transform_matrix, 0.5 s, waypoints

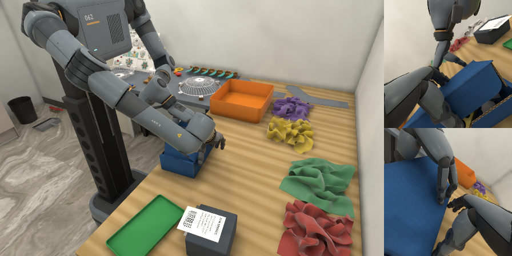R 593 -65 62, -7 0 -100, 1 100 0, 96, tips 17 -13 122, 29 106 123, 6 107 124, -18 107 121. L 494 -41 96, 14 3 -99, -99 -6 -14, 92, tips 17 10 122, 28 -99 126, 6 -98 126, -18 -107 121. Base. Camera 894 -687 639, -42 72 -55, 88 48 -4
right matrix: -0.997 0.011 -0.072 0.593 0.011 1.000 0.002 -0.065 0.072 0.001 -0.997 0.062; gripper: 0.096; thumb: 0.017 -0.013 0.122; index: 0.029 0.106 0.123; middle: 0.006 0.107 0.124; ring: -0.018 0.107 0.121
left matrix: 0.059 -0.989 0.139 0.494 -0.998 -0.056 0.025 -0.041 -0.017 -0.140 -0.990 0.096; gripper: 0.092; thumb: 0.017 0.010 0.122; index: 0.028 -0.099 0.126; middle: 0.006 -0.098 0.126; ring: -0.018 -0.107 0.121
base: 0.000 0.000 0.000

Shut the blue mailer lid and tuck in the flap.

right matrix: -0.997 0.011 -0.073 0.593 0.011 1.000 0.002 -0.065 0.073 0.001 -0.997 0.061; index: 0.029 0.105 0.123
left matrix: 0.076 -0.951 0.300 0.491 -0.997 -0.063 0.053 -0.040 -0.031 -0.303 -0.953 0.105; gripper: 0.068; thumb: 0.016 0.003 0.123; index: 0.027 -0.086 0.128; middle: 0.006 -0.084 0.124; ring: -0.018 -0.102 0.121
